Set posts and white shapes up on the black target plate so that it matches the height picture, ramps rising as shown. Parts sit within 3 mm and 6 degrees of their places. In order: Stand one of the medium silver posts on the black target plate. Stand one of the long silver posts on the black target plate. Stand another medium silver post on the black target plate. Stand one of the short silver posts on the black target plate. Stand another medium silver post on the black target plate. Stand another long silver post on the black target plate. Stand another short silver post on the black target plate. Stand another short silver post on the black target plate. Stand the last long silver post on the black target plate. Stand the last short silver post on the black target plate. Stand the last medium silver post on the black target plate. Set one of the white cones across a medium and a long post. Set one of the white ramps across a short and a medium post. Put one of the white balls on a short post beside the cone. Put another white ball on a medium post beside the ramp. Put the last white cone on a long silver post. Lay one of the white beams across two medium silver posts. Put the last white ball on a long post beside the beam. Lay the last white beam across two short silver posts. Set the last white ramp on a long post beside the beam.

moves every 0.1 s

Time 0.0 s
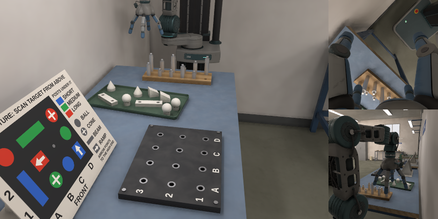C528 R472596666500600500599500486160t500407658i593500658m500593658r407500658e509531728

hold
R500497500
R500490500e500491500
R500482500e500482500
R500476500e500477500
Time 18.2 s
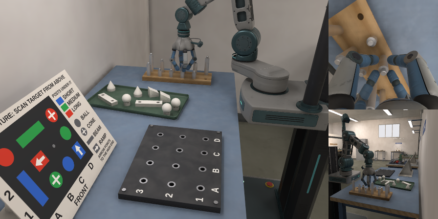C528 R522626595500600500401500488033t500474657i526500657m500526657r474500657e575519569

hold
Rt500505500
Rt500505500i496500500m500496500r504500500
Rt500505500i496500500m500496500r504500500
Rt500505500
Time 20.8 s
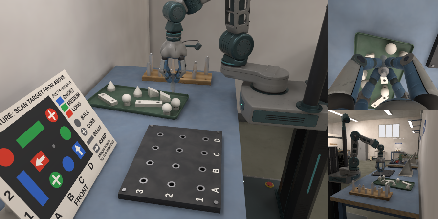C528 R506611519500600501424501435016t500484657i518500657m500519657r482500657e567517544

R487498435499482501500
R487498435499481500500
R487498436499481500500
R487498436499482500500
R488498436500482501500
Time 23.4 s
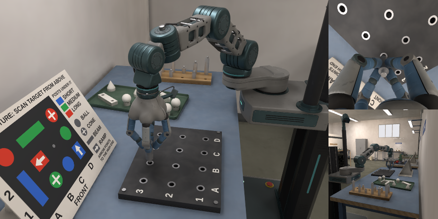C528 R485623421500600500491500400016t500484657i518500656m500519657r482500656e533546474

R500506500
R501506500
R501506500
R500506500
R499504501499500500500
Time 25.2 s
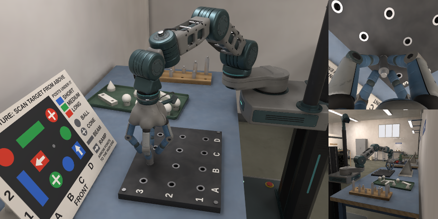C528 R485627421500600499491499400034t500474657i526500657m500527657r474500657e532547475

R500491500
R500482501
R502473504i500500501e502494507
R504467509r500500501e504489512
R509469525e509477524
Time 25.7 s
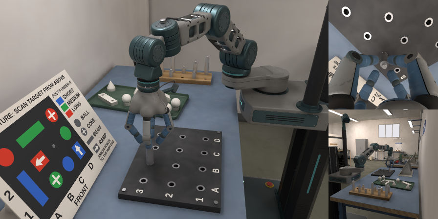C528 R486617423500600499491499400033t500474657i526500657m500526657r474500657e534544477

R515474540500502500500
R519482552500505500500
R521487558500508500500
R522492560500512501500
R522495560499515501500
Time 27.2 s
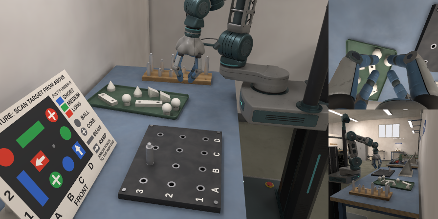C528 R519604511488599501423491437033t500474657i526500658m500526657r474500658e582518552

R522496559501520502500
R522496560501520502500
R521497559502520501500e537506530
R521497559502520501500e534500527
R522496560502519502500e534496521
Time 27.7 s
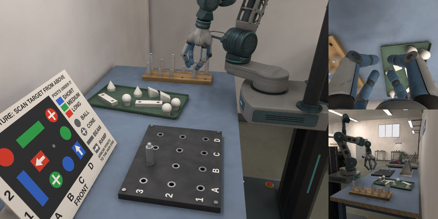C528 R531602542485599507406488469033t500474657i526500658m500526657r474500658e602522570

R522496559502519502500e536497512
R522496558502520501500e536499503
R521496558502520501500e533499497
R521496559502517501500
R522497559502515501500
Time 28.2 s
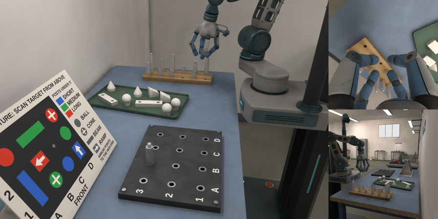C528 R543600574486598514401486502033t500474657i526500658m500526657r474500658e621521570

R521499558502512501500
R520502558502509501500
R519508552
R515514542501502500500
R509518526501501500500
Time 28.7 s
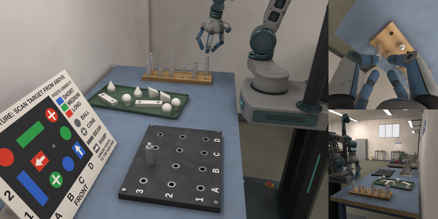C528 R554603601487598517402485515033t500474657i526500658m500526657r474500658e625519562

R504517512
R501511503
hold
hold
hold
hold
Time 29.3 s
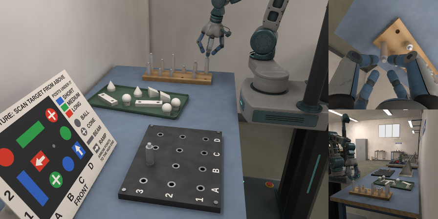C528 R555607604487598518402485515033t500474657i526500658m500526657r474500658e623518562

R499503500
R499506500
R499511500
R499514500e496497506
R500516500500500501500e496496508
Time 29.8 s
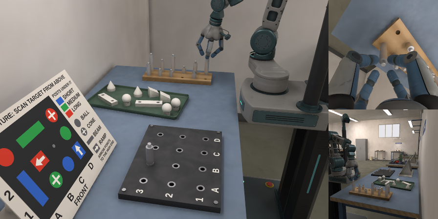C528 R554612604488598518402485515033t500474657i526500658m500526657r474500658e621518564

R501516500e495497507
R500515499e494499505
R499513499e494500504
R500509500e496500503
R500505500t500504501i494500500m500496501r506500500
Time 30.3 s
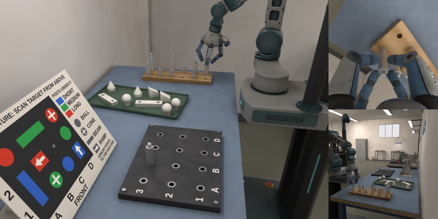C528 R554619604487597518402484515033t500474657i526500658m500526657r474500658e618517566

R500502500
R500501500t500505500i494500500m500496500r506500500
Rt500506500i494500500m500494500r506500500
Rt500506500i494500500m500494500r506500500
Rt500506500i499500500r503500500
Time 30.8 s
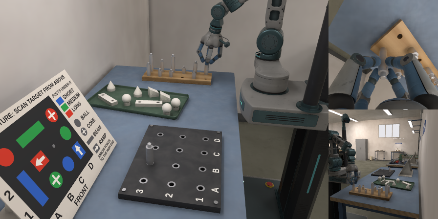C528 R554619604487597518403484515020t500481658i519500658m500520658r480500658e618517567

Rt500502499i496500498m500498499r504500498
Rt500506496i489500494m500491495r510500494
Rt500511494i482500491m500484491r517500491
Rt500513493i479500489m500481490r520500489
R500498500
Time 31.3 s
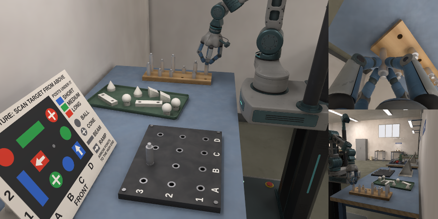C528 R554620604487597518402484515017t500482658i518500658m500518657r482500658e618517567

R500493500
R500487500i481500490
R499480496
R496474488
R489474471
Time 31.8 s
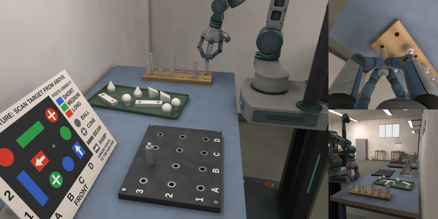C528 R554612602486597518403484515017t500482657i518500658m500518657r482500657e622517565

R484478455500498500500
R480485444500494499500
R479491439500491499500
R478494437500488499500
R478495437500486500500e473497510
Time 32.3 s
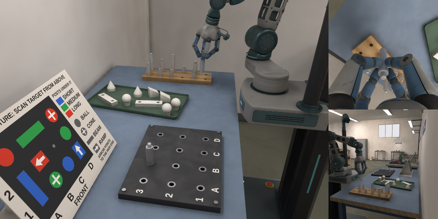C528 R543604574485597517401484504017t500482657i518500658m500518657r482500657e621519571

R478496437499483500500
R479496437499481499500
R478496437499480499500
R478496437499480500500
R479495437499481500500
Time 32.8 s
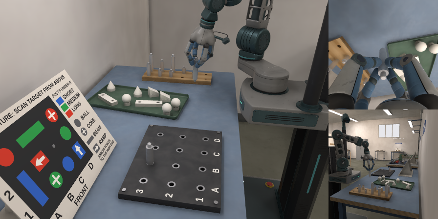C528 R531602541481597511405485471017t500482657i518500658m500518657r482500657e602517569

R479495438499481500500
R478496438499480500500
R479496438499480500500
R479495438500481500500
R478495438500481500500
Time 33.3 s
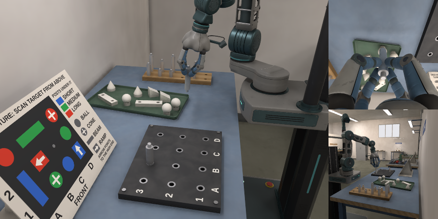C528 R521600512479598504419485443017t500482657i518500658m500518657r482500657e582517555

R478495438499480500500
R479495439499480500500
R479495439499481501500
R478496438499481501500e472514456
R478496438500481500500e472515455
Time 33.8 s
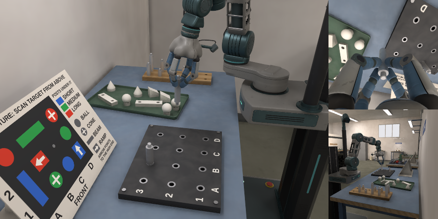C528 R508597475480598496447486417017t500482657i518500658m500518657r482500657e565521533

R478495439499481500500
R478495437499480501500
R478496438499481501500
R478495439499482501500
R477495439499483501500
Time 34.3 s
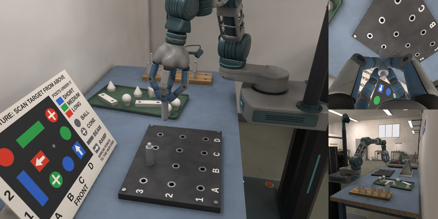C528 R496594443483598490478486403017t500482657i518500658m500518657r482500657e550530507

R478496438500485501500
R479498438500488501500
R479502439499491501500
R479506442499494501500
R483514453e491533445
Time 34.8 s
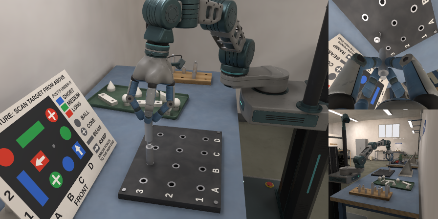C528 R484594411486598486499486401017t500482657i518500658m500518657r482500657e538543474

R488524465e494531463
R492533482
R496539495
R499535500i480499489m501482490r518499491
R500526502499500500500
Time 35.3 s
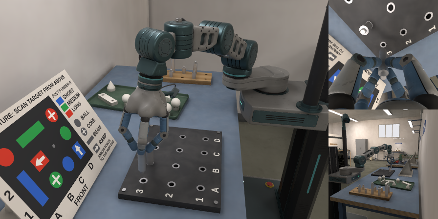C528 R481611401485598486499486401017t500482657i518500658m500518657r482500657e535556466

R500514502
hold
hold
R500499500
hold
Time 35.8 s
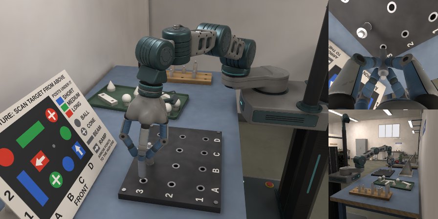C528 R481615401485598486500485401017t500482657i518500658m500518657r482500657e534558468

hold
R500501501
R501502501500500499500e497507500
R501503501
R500503501500500499500
R501504500
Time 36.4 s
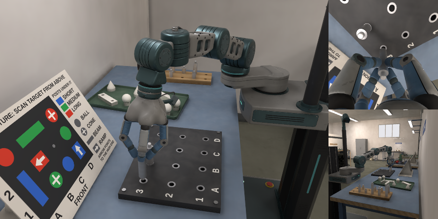C528 R481616402487598486499485401017t500482657i518500658m500518657r482500657e533560468

R500504500
R500505500
R500505501
R500506500
R500505500
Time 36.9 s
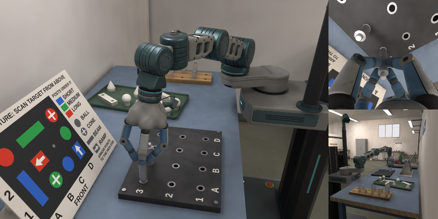C528 R481619402487598486499485401017t500482657i518500658m500518657r482500657e533561469

R500504500
R500503501
hold
hold
hold
Rt500506497i490499495m500491495r509499495
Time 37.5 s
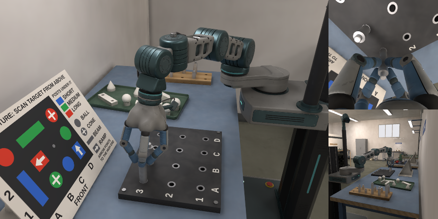C528 R481620402487598486499485401017t500482657i518500658m500518657r482500657e533562469

Rt500499500i501500500m500499500r499500500
Rt500498500i502500500m500502500r498500500
Rt500496500i504500500m500504500r496500500
R500501500t500493500i507500500m500507500r493500500
Ri507500500m500508500
Rt500496500i505500500m500504500r496500500
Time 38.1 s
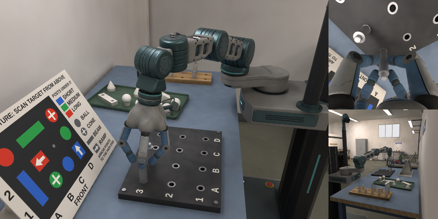C528 R481620402487598486499485401031t500475658i524500658m500524657r475500658e533562469

Rt500499500i502500500
R500495500
R500487500
R501477502
R502469506
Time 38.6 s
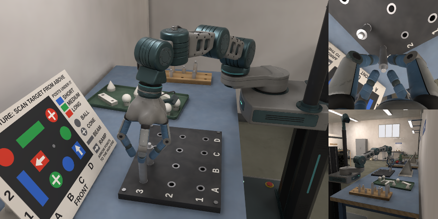C528 R481615402487598486499485401033t500474658i526500658m500526657r474500658e533560469

R505468519
R510474536500501500500
R513482552500504500500e511476551
R515489560501506499500
R517495561501508498500
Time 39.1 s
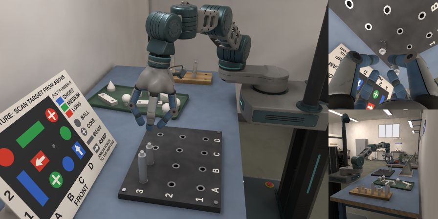C528 R487604425486598487493485401033t500474658i526500658m500526657r474500658e538548488

R518499562501511498500
R518501563502514498500
R517501563502516497500
R517501562502517497500e523484545
R517501563502518497500e525486544
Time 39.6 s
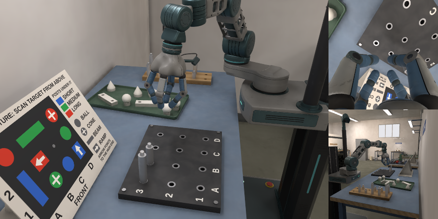C528 R497604457486599492467488407033t500474658i526500658m500526657r474500658e551537515

R517501563502518497500e526485543
R517501562501518497500e526485541
R517501562501518497500e527486539
R517501562501518497500
R516501562501518497500
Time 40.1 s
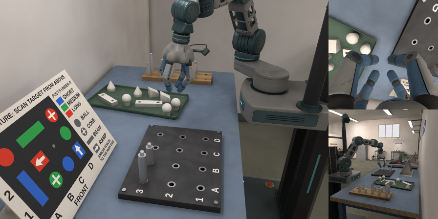C528 R506605490488599498438490422033t500474658i526500658m500526657r474500658e566529537

R516501562501518497500
R517501562501518497500
R517501562500518497500
R516501562500518497500
R516501562500518497500e527495523
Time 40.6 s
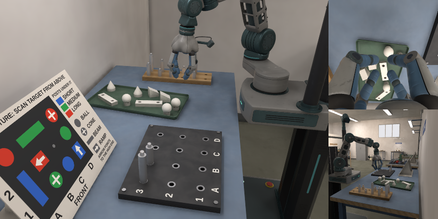C528 R516605523492600501415493447033t500474658i526500658m500526657r474500658e581523554

R516501562500518497500e527497520
R517501562500518497500
R517501563500518497500
R516502562500518497500
R516501562499518498500
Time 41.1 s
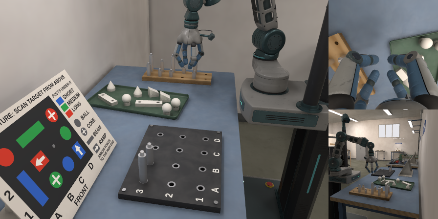C528 R524606552496600501403497474033t500474658i526500658m500526657r474500658e595521563

R517501562499517498500
R517501562500516498500
R516501562500514498500
R516502562500512498500
R517505562500509499500
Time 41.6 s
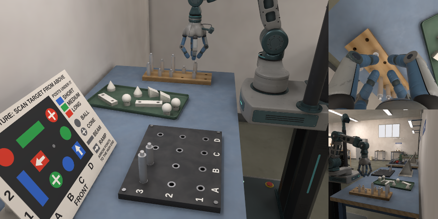C528 R533606585500600500400500501033t500474658i526500658m500526657r474500658e601520570

R515510557500506500500e501506515
R513515550500503500500e499509515
R510519536
R504520519501501500500
R501515506
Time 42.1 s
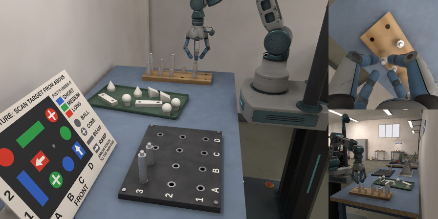C528 R540614607500600499400500507033t500474658i526500658m500526657r474500658e600524577

R500507501
hold
hold
R500500499
hold
